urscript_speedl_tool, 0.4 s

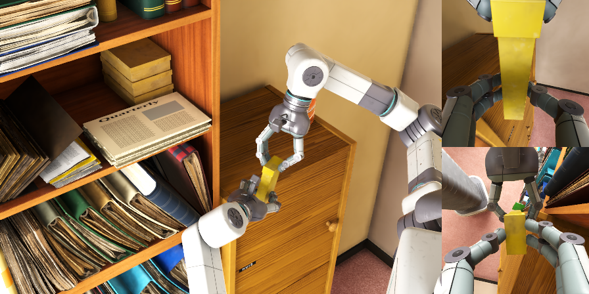R 129 880 1090, -27 95 -17, -84 -14 52, 23, tips 0 -20 145, 12 20 147, -12 20 146. L 111 971 1087, 44 35 83, 84 17 -52, 19, tips 0 17 145, 12 -19 146, -12 -18 146. Camera 2281, 0 61 79, 100 0 0

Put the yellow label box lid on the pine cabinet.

speedl(in_tool([0.003, -0.001, -0.010, 0.00, 0.00, 0.00]), a=5) # right
rq_move(239) # right
set_thumb([0.000, 0.000, 0.000]) # right
set_index([0.000, 0.000, 0.000]) # right
set_middle([0.000, 0.000, 0.000]) # right
speedl(in_tool([0.000, 0.000, 0.000, 0.00, 0.00, 0.00]), a=5) # left
rq_move(247) # left
set_thumb([0.000, 0.000, 0.000]) # left
set_index([0.000, 0.000, 0.000]) # left
set_middle([0.000, 0.000, 0.000]) # left
